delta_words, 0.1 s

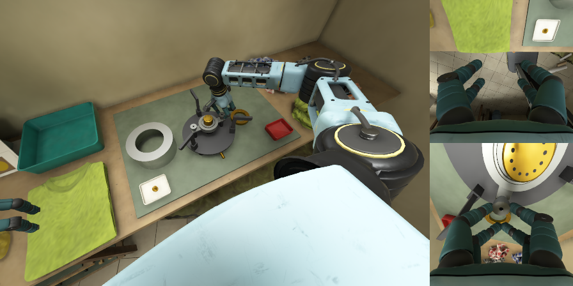R 44 532 484, 20 97 12, -72 6 69, 22, tips 19 -19 131, 19 19 131, -19 7 127, -19 -6 127. L -407 351 12, 2 100 1, 89 -3 46, 62, tips 19 39 131, 19 -39 131, -19 -39 131, -19 39 131. Base. Head -34 59. Camera 665, 0 86 51, 100 0 0

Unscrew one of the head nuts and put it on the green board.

R left 10 down 1 away 4 tipnear 2 ccw 38 tipleft 2 close 15t500510497i500486495m500501500r500499500 L right 0 open 1t500500500i500500500m500500500r500500500 B500500500
